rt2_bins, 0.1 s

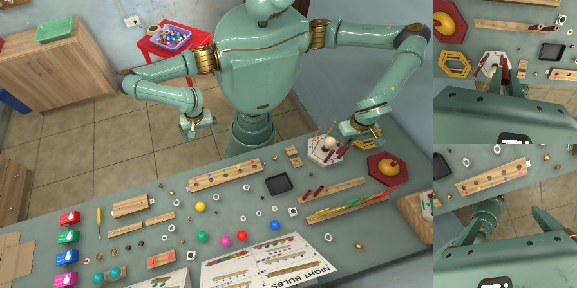R 338 -320 309, -1 1 -100, 0 -100 -1, 110. L 492 215 264, 1 0 -100, -7 -100 0, 15. Base. Camera 836 -270 1042, -51 0 -86, 19 97 -11

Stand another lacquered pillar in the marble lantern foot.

0 128 128 128 128 128 128 0 111 135 131 128 128 128 255 128 128 128
